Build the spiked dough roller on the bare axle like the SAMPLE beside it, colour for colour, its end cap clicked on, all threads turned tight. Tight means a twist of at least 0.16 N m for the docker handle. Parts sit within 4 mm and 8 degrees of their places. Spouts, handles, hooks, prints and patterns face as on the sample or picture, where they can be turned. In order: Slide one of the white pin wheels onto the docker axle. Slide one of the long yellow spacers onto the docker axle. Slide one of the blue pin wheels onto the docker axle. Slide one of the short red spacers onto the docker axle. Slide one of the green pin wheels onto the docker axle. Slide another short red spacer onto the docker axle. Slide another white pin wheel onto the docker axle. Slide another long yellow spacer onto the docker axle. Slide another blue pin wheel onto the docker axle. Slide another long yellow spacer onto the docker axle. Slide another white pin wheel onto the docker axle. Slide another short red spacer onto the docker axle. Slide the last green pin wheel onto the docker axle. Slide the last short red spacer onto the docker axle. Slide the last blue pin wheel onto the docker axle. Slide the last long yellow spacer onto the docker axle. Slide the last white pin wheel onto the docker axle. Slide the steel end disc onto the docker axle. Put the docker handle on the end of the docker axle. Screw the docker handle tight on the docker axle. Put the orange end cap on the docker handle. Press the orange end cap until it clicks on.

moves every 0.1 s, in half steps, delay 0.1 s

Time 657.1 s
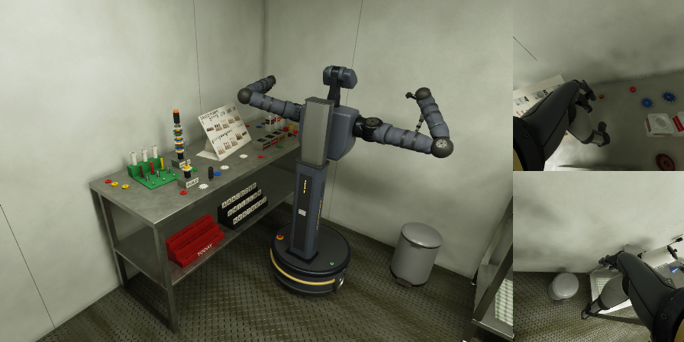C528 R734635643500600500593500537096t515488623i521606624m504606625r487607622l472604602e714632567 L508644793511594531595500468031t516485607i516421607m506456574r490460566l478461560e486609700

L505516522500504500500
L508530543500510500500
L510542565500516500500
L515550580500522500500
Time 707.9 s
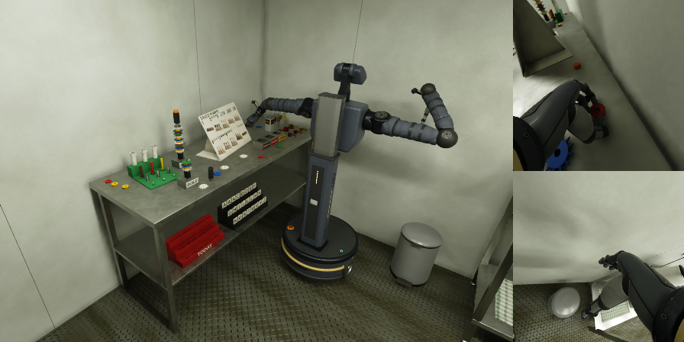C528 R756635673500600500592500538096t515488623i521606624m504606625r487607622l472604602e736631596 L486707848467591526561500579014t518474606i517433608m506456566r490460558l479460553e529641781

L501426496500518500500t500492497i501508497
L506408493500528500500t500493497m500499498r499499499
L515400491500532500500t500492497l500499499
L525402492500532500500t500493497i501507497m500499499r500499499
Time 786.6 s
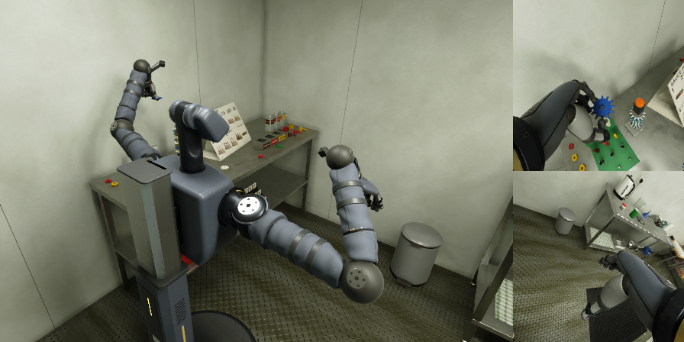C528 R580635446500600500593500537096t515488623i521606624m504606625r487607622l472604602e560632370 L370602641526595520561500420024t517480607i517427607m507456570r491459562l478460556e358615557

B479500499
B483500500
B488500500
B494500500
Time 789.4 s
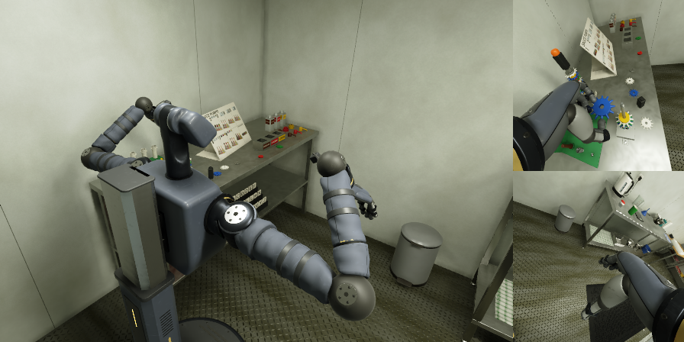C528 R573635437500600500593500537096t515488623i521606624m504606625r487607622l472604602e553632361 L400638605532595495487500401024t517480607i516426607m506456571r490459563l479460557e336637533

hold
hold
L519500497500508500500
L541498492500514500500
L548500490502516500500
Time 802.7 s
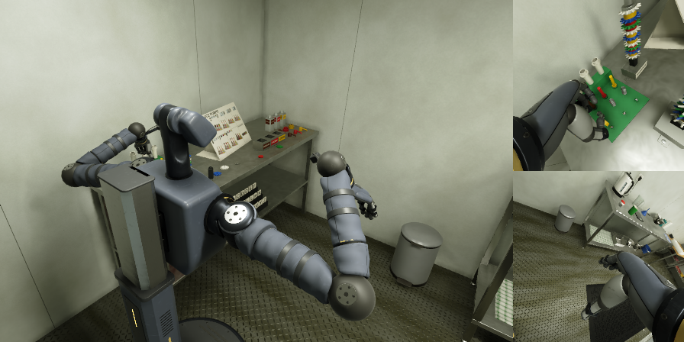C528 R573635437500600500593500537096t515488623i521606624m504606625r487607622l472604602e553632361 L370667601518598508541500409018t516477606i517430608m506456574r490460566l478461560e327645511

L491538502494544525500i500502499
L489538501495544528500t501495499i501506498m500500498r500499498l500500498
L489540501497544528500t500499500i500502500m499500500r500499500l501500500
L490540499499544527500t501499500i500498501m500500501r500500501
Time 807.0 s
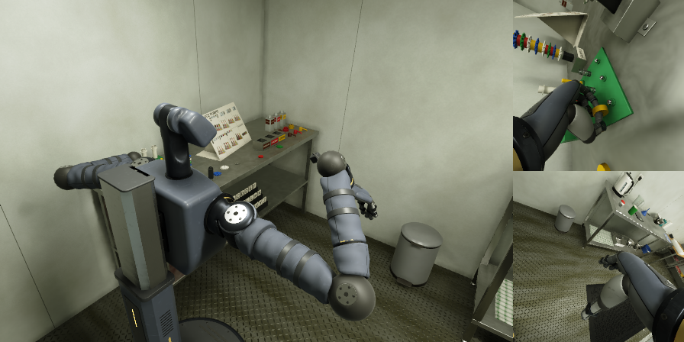C528 R573635437500600500593500537096t515488623i521606624m504606625r487607622l472604602e553631361 L361701602466591522445500416000t518465605i519444608m506456571r490460562l479461556e324643503

Lm500500497r500499497l500500498
hold
L500498500m500500497r500499497l500500498
L502484499
L503470495m500500497r500499498l500499498
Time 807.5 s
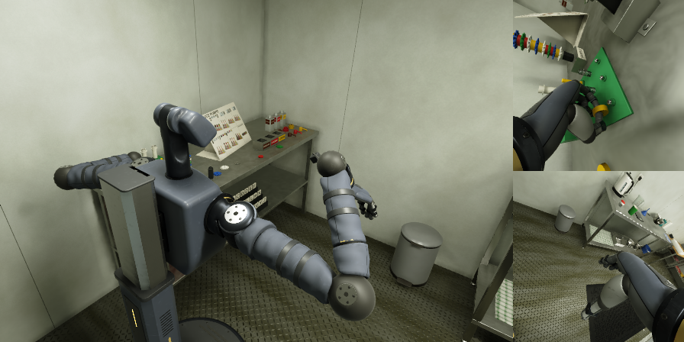C528 R573635437500600500593500537096t515488623i521606624m504606625r487607622l472604602e553631361 L361701602466591522445501416000t518466606i519444608m507456566r490459558l479460553e324643503

L504460493498500500500
L509458488497498495500
L527466476491496485500m500499499r500498499l500499499e499506489
L542478463485496478500
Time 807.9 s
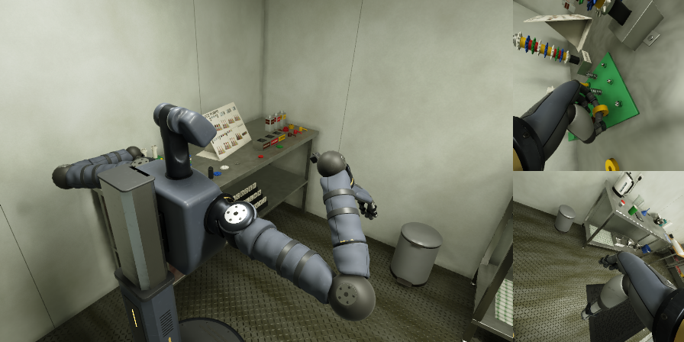C528 R573635437500600500593500537096t515488623i521606624m504606625r487607622l472604602e553631361 L362693600468592521446501416000t518466606i519444608m507456563r490459556l478459551e324642502

L553488456478496465500
L554496452473494458500
L554504452473494454500e502518486
L551512453473494454500e502524484
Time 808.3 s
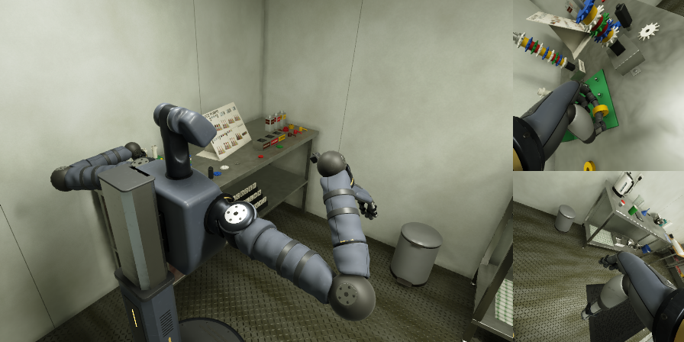C528 R573635437500600500593500537096t515488623i521606624m504606625r487607622l472604602e553631361 L374690590491599506449500414001t518466606i519444608m507455563r490457556l478458550e324643499

L549526453473494454500e502526478
L548536450474494454500e503528472
L536538456480496464500e503524472
L523534467487498476500e503520478
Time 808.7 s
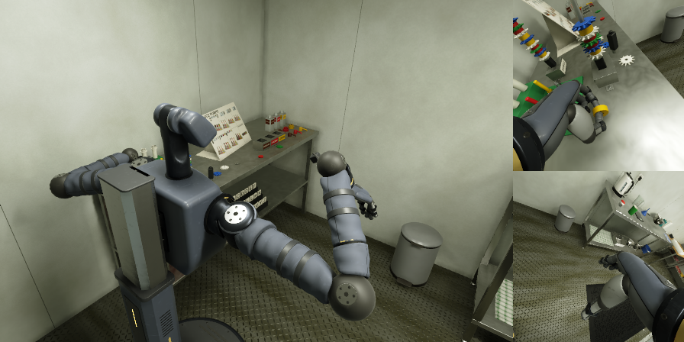C528 R573635437500600500593500537096t515488623i521606624m504606625r487607622l472604602e553631361 L387695579526596486453500412001t518466606i519444608m507455563r490457556l478458550e324648494

L511520482495498488500e502514484
L503506495
hold
hold
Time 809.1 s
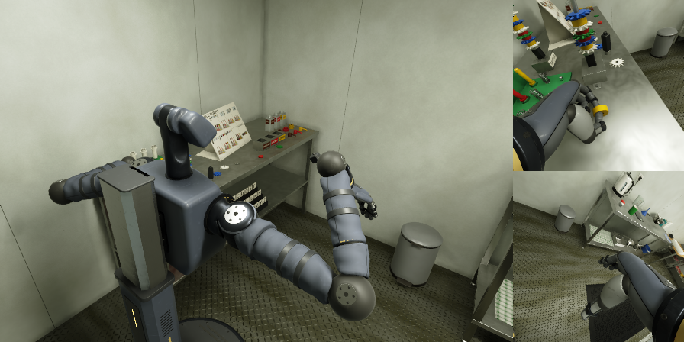C528 R573635437500600500593500537096t515488623i521606624m504606625r487607622l472604602e553632361 L390699574537591481454500411001t518466606i519444608m507455563r490457556l478458550e325651491

hold
L498506500
L498512500
L500514500
L500514500
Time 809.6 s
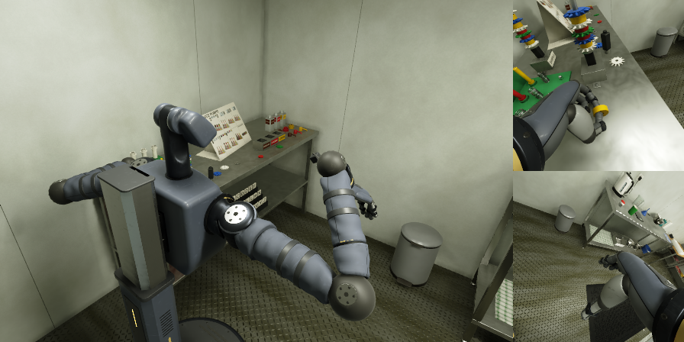C528 R573635437500600500593500537096t515488623i521606624m504606625r487607622l472604602e553632361 L390701574536591481454500411001t518466606i519444608m507455563r490457556l478458550e325652491

hold
L500502500
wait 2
Lt501495497i501505497
Lt499500500i500501500
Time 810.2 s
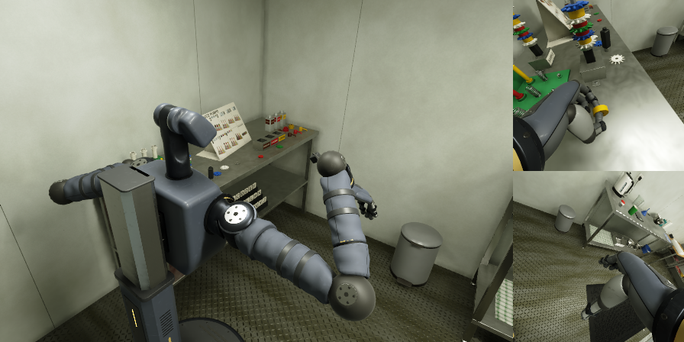C528 R573635437500600500593500537096t515488623i521606624m504606625r487607622l472604602e553632361 L390703574536591481454500411001t518466606i519444608m507455563r490457556l478458550e325652491

Lt500502500i500499500
Lt500503500i500498499
Lt501504501i500497499
Lt500508500i499490499m500501503r500501502l500501501
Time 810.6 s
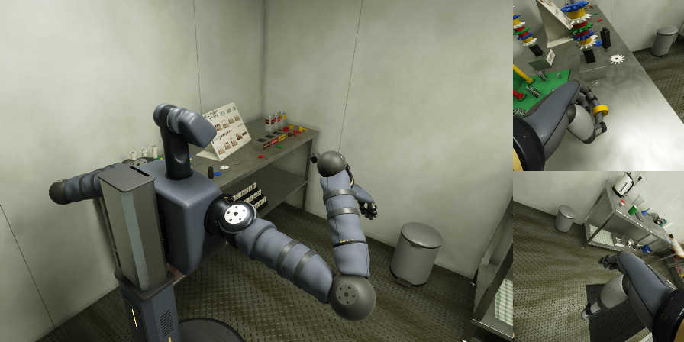C528 R573635437500600500593500537096t515488623i521606624m504606625r487607622l472604602e553632361 L390703574536591481454500411004t517468606i518442608m507455563r490457556l478458550e325652491

Lt499514502i498483500m500501506r500504504l501502505
Lt498515502i498482500r500501505l500501504
Lt497509501m500500506r500501503l501502504
Li499495500m500500506r499499505l500501504
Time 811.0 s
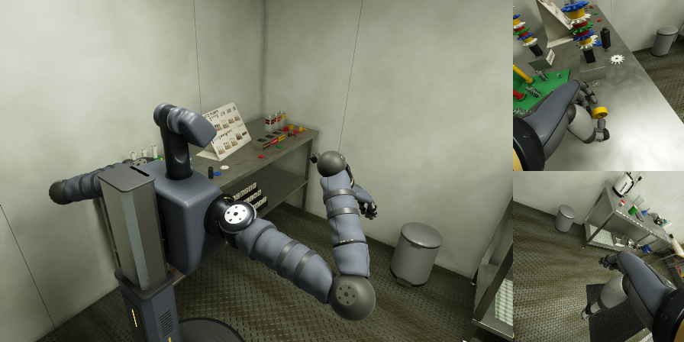C528 R573635437500600500593500537096t515488623i521606624m504606625r487607622l472604602e553632361 L390703574536591481454500411025t517481608i517426608m507456568r490460559l478460554e325652491

Lt499500499l501501504
Lt501500499l500500503
Lr500500502
Ll500500501
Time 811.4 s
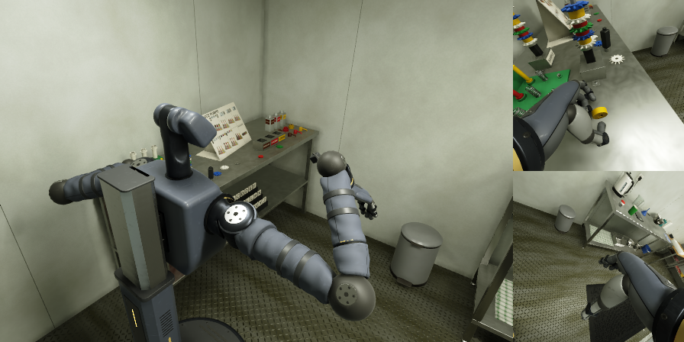C528 R573635437500600500593500537096t515488623i521606624m504606625r487607622l472604602e553632361 L390703574536591481454500411030t516484607i516421608m507456574r490459564l478461559e325652491

hold
Lr500501501
hold
L503500505
L509500515
L512500519
L510500517
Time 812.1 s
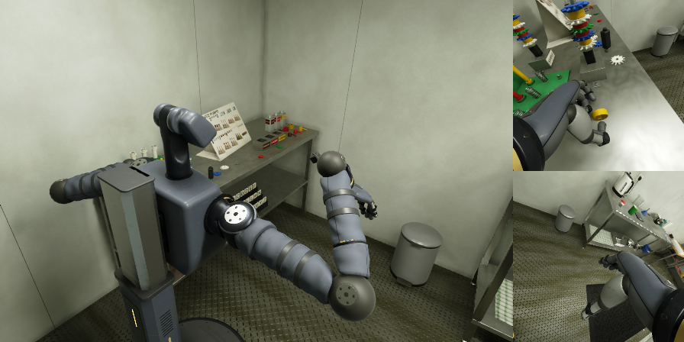C528 R573635437500600500593500537096t515488623i521606624m504606625r487607622l472604602e553632361 L391703575536591481454500411030t516484607i516421608m507456574r490460566l478461559e325651493

L509500515
L507500514
L506500510
L503500505
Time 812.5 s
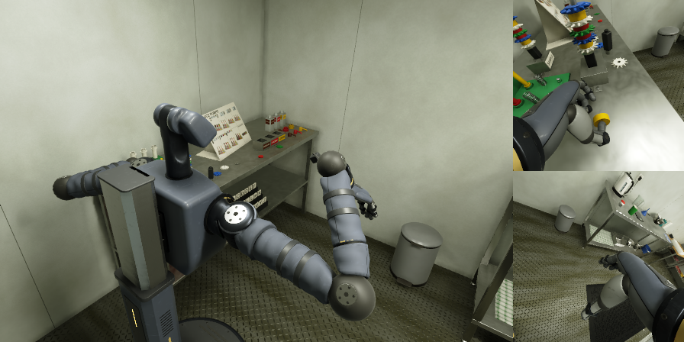C528 R573635437500600500593500537096t515488623i521606624m504606625r487607622l472604602e553632361 L393703579536591481454500411030t516484607i516421608m507456574r490460566l478461559e325651498

hold
hold
hold
hold
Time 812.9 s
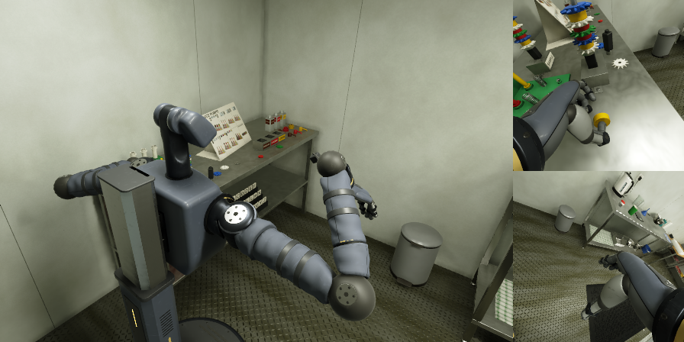C528 R573635437500600500593500537096t515488623i521606624m504606625r487607622l472604602e553632361 L393703579536591481454500411030t516484607i516421608m507456574r490460566l478461559e325651498

hold
hold
hold
hold
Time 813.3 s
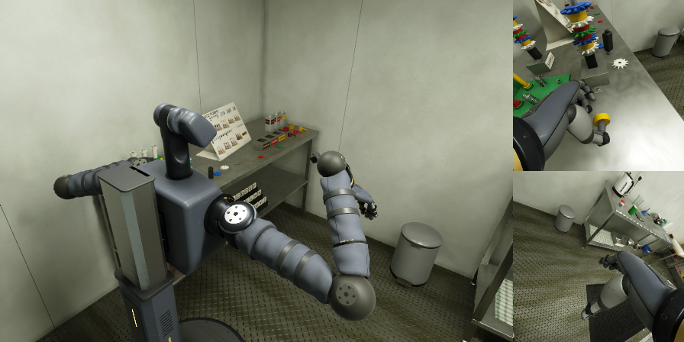C528 R573635437500600500593500537096t515488623i521606624m504606625r487607622l472604602e553632361 L393703579536591481454500411030t516484607i516421608m507456574r490460566l478461559e325651498

hold
hold
hold
L502494507
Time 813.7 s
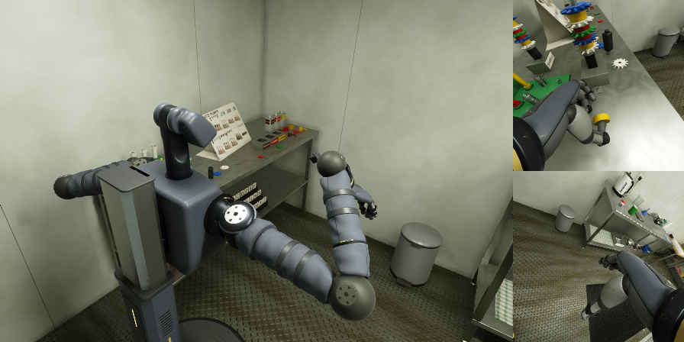C528 R573635437500600500593500537096t515488623i521606624m504606625r487607622l472604602e553632361 L393703579536591481454500411030t516484607i516421608m507456574r490460566l478461559e325651498

L507490514e502500515
L510490517e503500519
L508492517e503500519
L506496510
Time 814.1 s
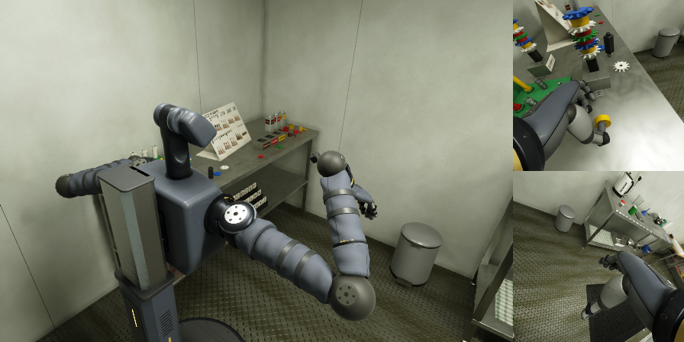C528 R573635437500600500593500537096t515488623i521606624m504606625r487607622l472604602e553631361 L395701582536591481454500411030t516484607i516421608m507456574r490460566l478461559e325650501

hold
hold
hold
hold
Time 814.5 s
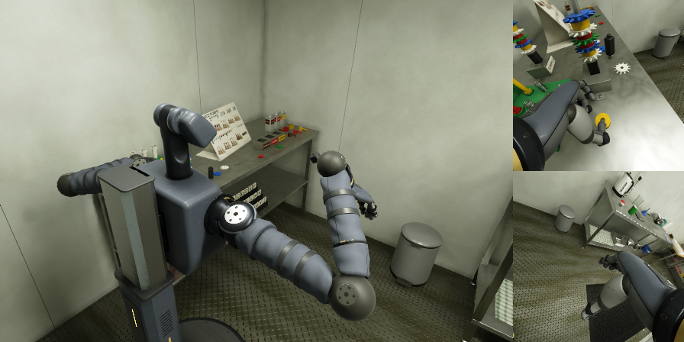C528 R573635437500600500593500537096t515488623i521606624m504606625r487607622l472604602e553632361 L395701583536591481454500411030t516484607i516421608m507456574r490460566l478461559e326650503

hold
hold
L493510486t500498500i500501500
L488520472t500494499i501506499m500500499r500500499l501500499
L491528477t500498500i500503500m500500501r501500500l501500500
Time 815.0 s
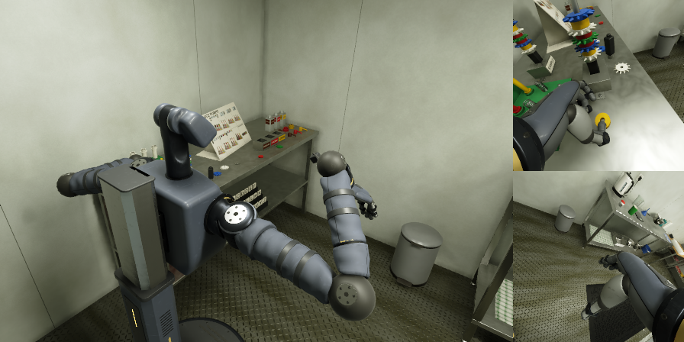C528 R573635437500600500593500537096t515488623i521606624m504606625r487607622l472604602e553632361 L395702582536591481454500411030t516484607i516422608m507456574r490460566l478461559e325651501

L496528491t501494499i501506499m499500500r500500499
L500518500t501488497i502511496m500500497r500500497l500499498
Lt500501500i500499500m500500501r500500501l500500501
L500502500i499496501m500500501l500500501
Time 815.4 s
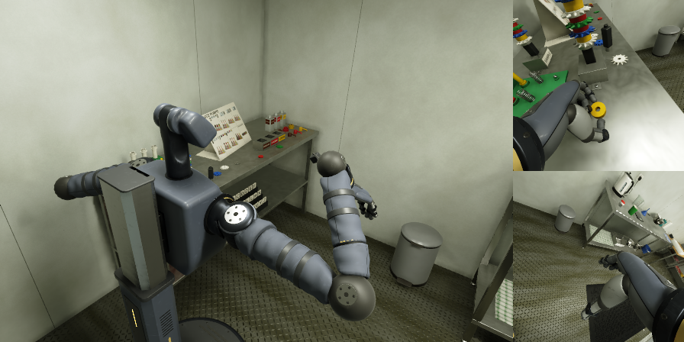C528 R573635437500600500593500537096t515488623i521606624m504606625r487607622l472604602e553632361 L394707579537591481454500411019t517476606i517429606m506456573r490460565l479461559e325651499

Lt500508501i499493502r500500502
Lt500503500i500498501
hold
hold
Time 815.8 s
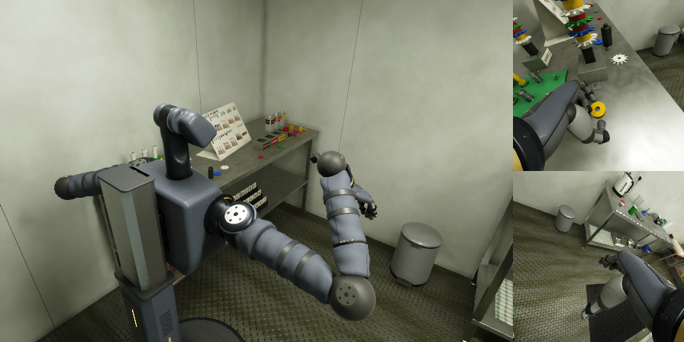C528 R573635437500600500593500537096t515488623i521606624m504606625r487607622l472604602e553632361 L394707579536591481454500411026t517481606i517425608m506456574r490460566l479461560e325651499

Lt500493500i500505500
Lt501490500
Li500505500
Li501505500
Lt499505500i500502500
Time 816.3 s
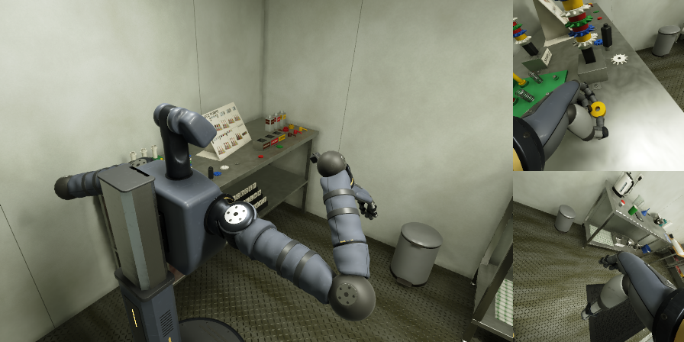C528 R573635437500600500593500537096t515488623i521606624m504606625r487607622l472604602e553632361 L394707579536591481454500411015t517473606i517430608m506456574r490460566l479461560e325651499

Lt500503499i501505498m500500499r500500499l500500499
Lt500498498i501507497m500500497r500500497l501500497
Lt500494498i501508497
Lt500494498m500500497r500500497
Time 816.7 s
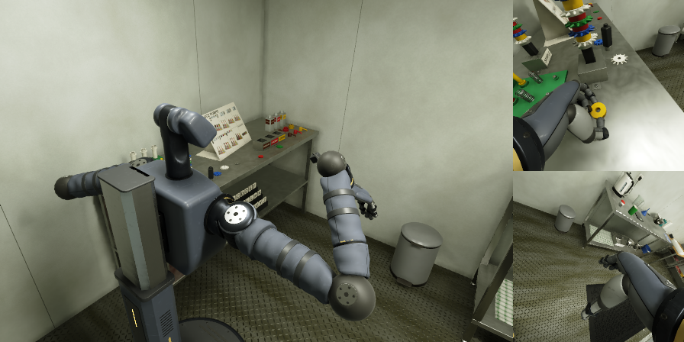C528 R573635437500600500593500537096t515488623i521606624m504606625r487607622l472604602e553632361 L394707579536591481454500411016t517476606i517433607m506456573r490460565l479461559e325651499

Lt501492498i502510497m500500497r500500497l501500497
Lm500500497
Lt500492497m500500497r500500497
Lt500491497m500500497r500500497l500500498
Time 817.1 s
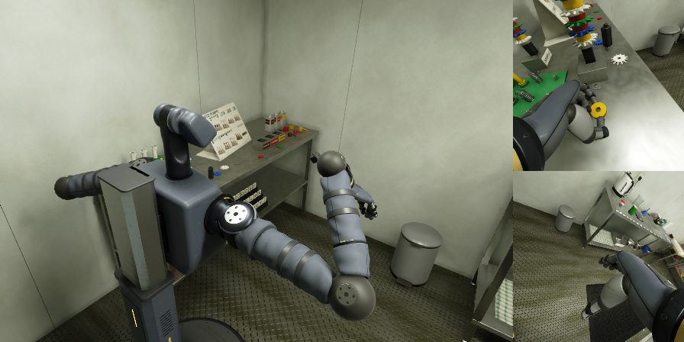C528 R573635437500600500593500537096t515488623i521606624m504606625r487607622l472604602e553632361 L394707579536591481454500411015t518475607i518434608m506456569r490460561l479461555e325651499

L500488500
L500468500500496500500m500500497r500499497l500499498e500498494
L495444503500488500500e497494487
L491422512500476500500e495488486
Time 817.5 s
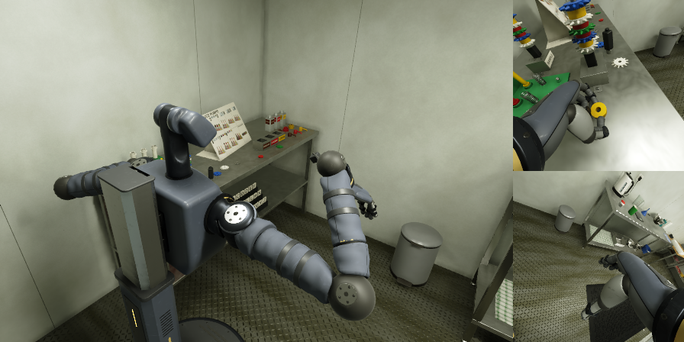C528 R573635437500600500593500537096t515488623i521606624m504606625r487607622l472604602e553632361 L394702579537591482456500410015t518474607i518433608m506456565r491460558l479460553e325651498

L489410518498470500500i501511495m500499498r499499499l500499499e496484493
L492408525498468500500e497482505
L497408528500466500500e498482516
L501406527500466500500r500498499l500499499e500484525
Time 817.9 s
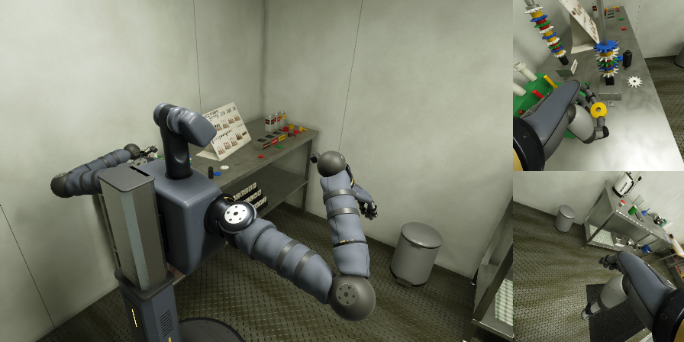C528 R573635437500600500593500537096t515488623i521606624m504606625r487607622l472604602e553631361 L391682584540591491478500402015t518474607i517433608m506455563r490459557l479459552e324648497

L508406527500466500500e503482538
L515408529500466500500e506480551
L521410530500466500500e510474565
L528412530500466500500e518470577
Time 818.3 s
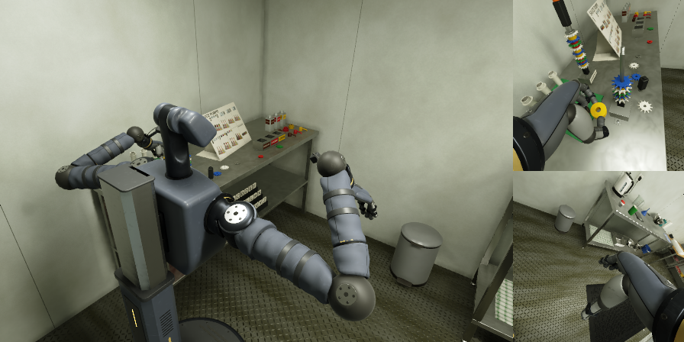C528 R573635437500600500593500537096t515488623i521606624m504606625r487607622l472604602e553631361 L394661591541591502505500400015t518474607i517433608m506455563r490457556l478458551e325644505

L536416530498466500500
L544418532500466500500
L542434529500470500500
L537452524500478500500
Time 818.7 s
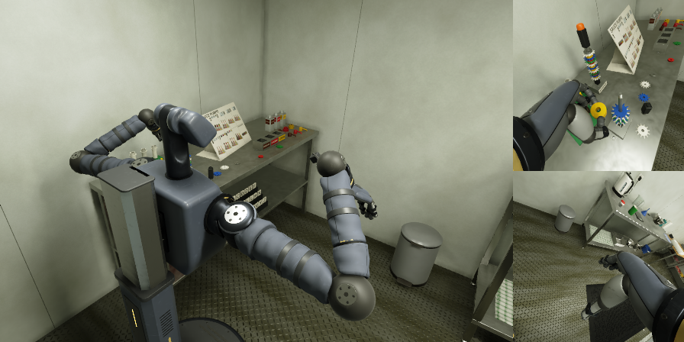C528 R573635437500600500593500537096t515488623i521606624m504606625r487607622l472604602e553632361 L402643598539591512530500405015t518474607i517433608m506455563r490457556l478458551e330636523

L525470517500486500500
hold
hold
hold
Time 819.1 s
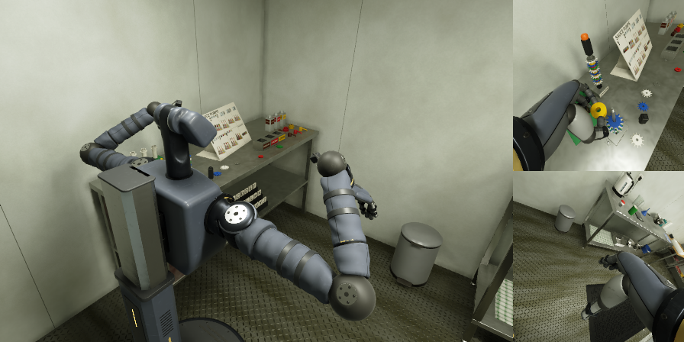C528 R573635437500600500593500537096t515488623i521606624m504606625r487607622l472604602e553632361 L406638601538591515538499408015t518474607i517433608m506455563r490457556l478458551e336632533

hold
hold
L522502510
L541504519
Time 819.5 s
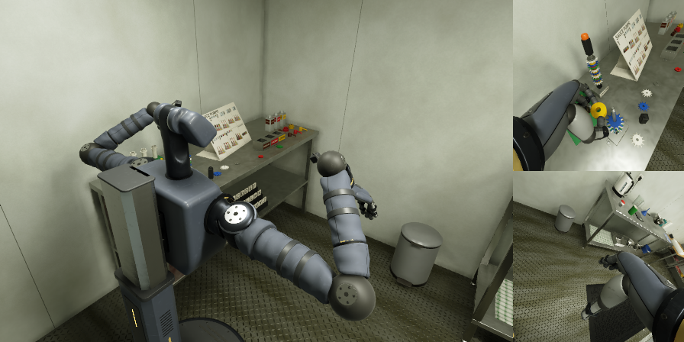C528 R573635437500600500593500537096t515488623i521606624m504606625r487607622l472604602e553632361 L406638601538591515538499408015t518474607i517433608m506455563r490457556l478458551e335632533

L537510518t499492496
L520516509501500502500
L507520504
L500524498
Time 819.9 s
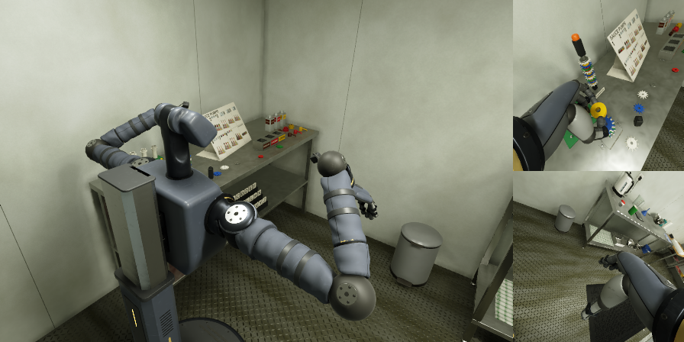C528 R573635437500600500593500537096t515488623i521606624m504606625r487607622l472604602e553632361 L413641604537592516538500408015t517474607i517433608m506455563r490457556l478458551e339630538

L498528500
L500526500
L500516500
hold
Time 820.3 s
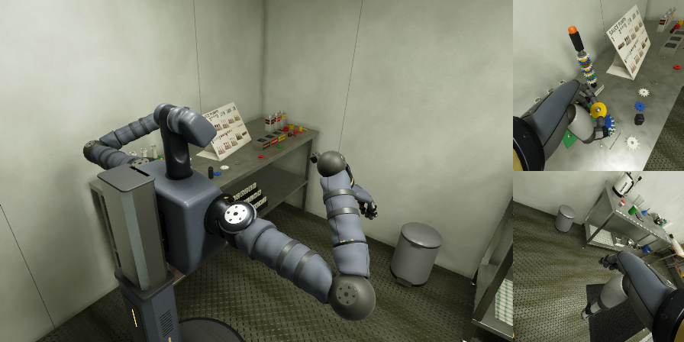C528 R573635437500600500593500537096t515488623i521606624m504606625r487607622l472604602e553632361 L413646604537592516538500408015t517474607i517433608m506455563r490457556l478458551e338630537

L500500500
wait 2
L500524500
L500550500
L500564500
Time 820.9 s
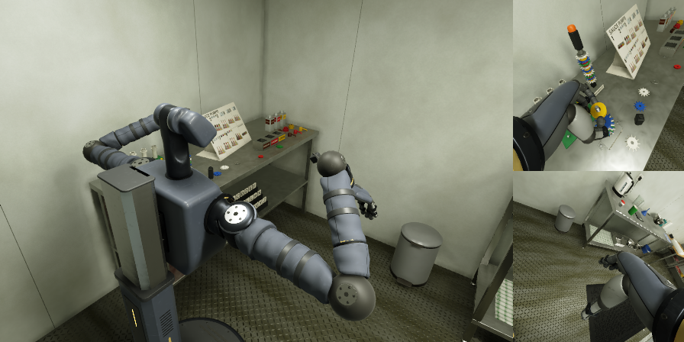C528 R573635437500600500593500537096t515488623i521606624m504606625r487607622l472604602e553632361 L413649604537592516538500408015t517474607i517433608m506455563r490457556l478458551e337631536

L498568500
L500554500
L500532500
L500514500
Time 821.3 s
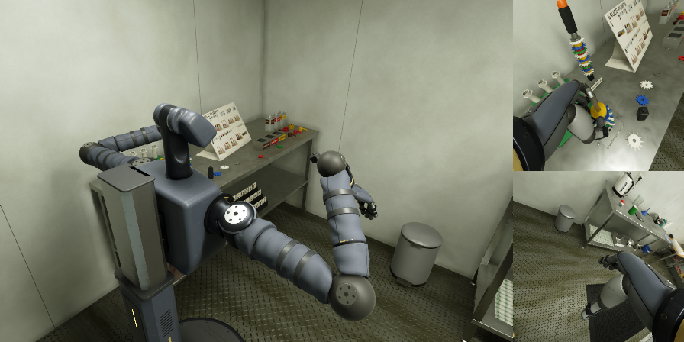C528 R573635437500600500593500537096t515488623i521606624m504606625r487607622l472604602e553632361 L413662604537592516538500408015t517474607i517433608m506455563r490457556l478458551e335631533

hold
hold
Lt499494497i502508496
L500500500t500498499i501503499
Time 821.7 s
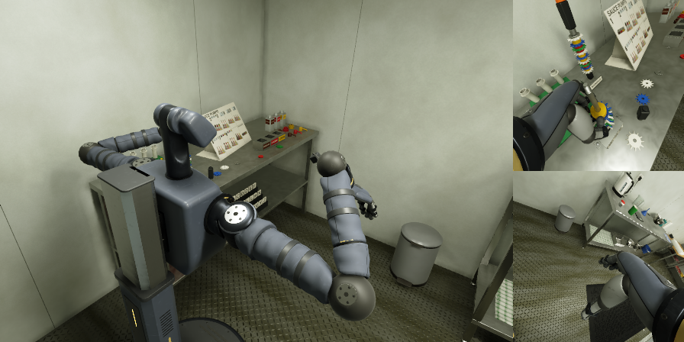C528 R573635437500600500593500537096t515488623i521606624m504606625r487607622l472604602e553632361 L413664604537592516538500408015t517474607i517433608m506455563r490457556l478458551e335631533

Lt500501500i500499500
Lt500503500i499498500
Lt499504500i499497500
Lt499505500i499496500
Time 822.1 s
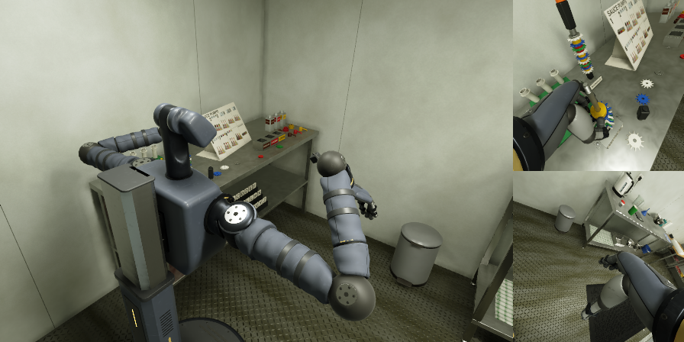C528 R573635437500600500593500537096t515488623i521606624m504606625r487607622l472604602e553632361 L413664604537592516538500408018t517476607i517431608m506455563r490457556l478458551e335631533

Li499495500m500501505r500500503l500502504
Li500496499m500502507r500501504l500501503
Li500498499m500501509r500502507l501502506
Lm500500506r500501504l500500503
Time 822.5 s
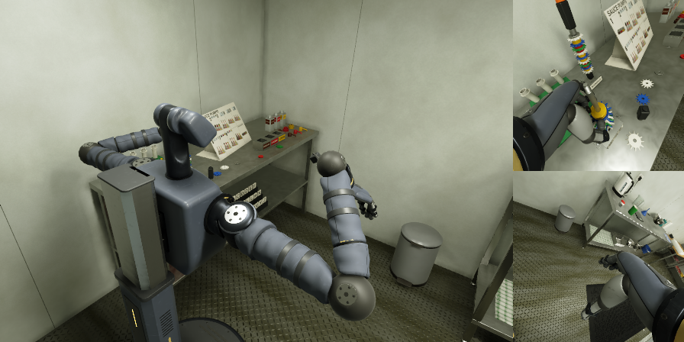C528 R573635437500600500593500537096t515488623i521606624m504606625r487607622l472604602e553632361 L413664604537592516538500408024t516480607i516426608m506457568r490458559l478460554e335631533

Lm500499504r500499503l500500503
Lr500500502l500500502
hold
Lm500500501
Lr500501502l501500501
L498498500t499504500i499495500
L493484496
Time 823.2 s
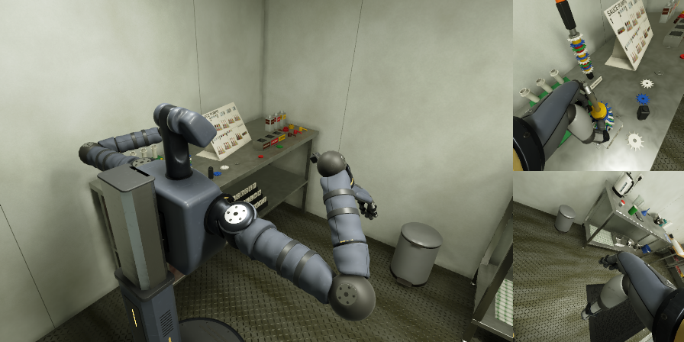C528 R573635437500600500593500537096t515488623i521606624m504606625r487607622l472604602e553632361 L413664604537592516538500408024t516481607i517426607m506456574r490459564l478460558e335631533

L482468491t500503500l500501501e493508486
L455466480i500499500e479518462
L429470470500498500500
L422464466498496500500
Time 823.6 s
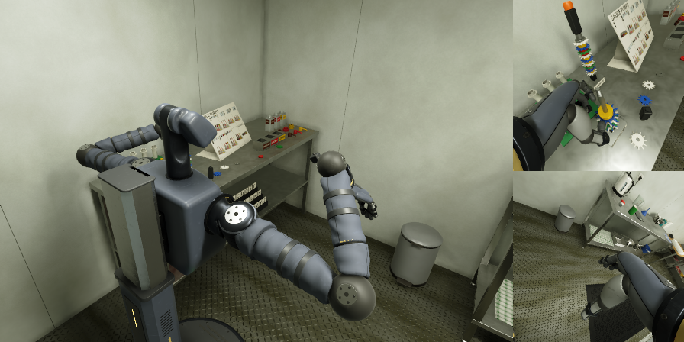C528 R573635437500600500593500537096t515488623i521606624m504606625r487607622l472604602e553632361 L408659602537592516538500408030t516484607i516421607m506456574r490460566l479461560e333633528

L432454468498494500500
L470440482500494500500
L509432498500494502500
L547432518498492501500
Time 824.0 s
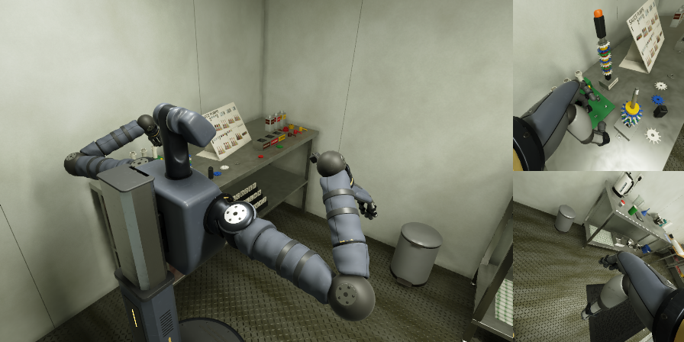C528 R573635437500600500593500537096t515488623i521606624m504606625r487607622l472604602e553631361 L394648596537591517542500409030t516484607i516421608m506456574r490460566l479461560e328636519

L574438533500490502500
L589450541500488502500
L592460544500486502500
L593474548500486502500
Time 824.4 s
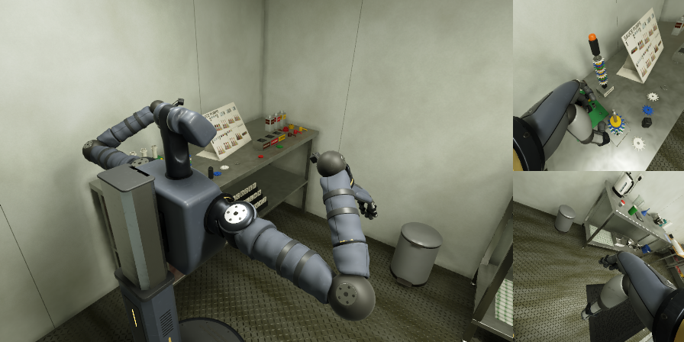C528 R573635437500600500593500537096t515488623i521606624m504606625r487607622l472604602e553631361 L408635602534592519549500413030t516484607i516421608m506456574r490460566l479461560e340629539

L594486553500488502500e594464577
L592500559500486502500
L588510561500486502500
L581530562500486502500
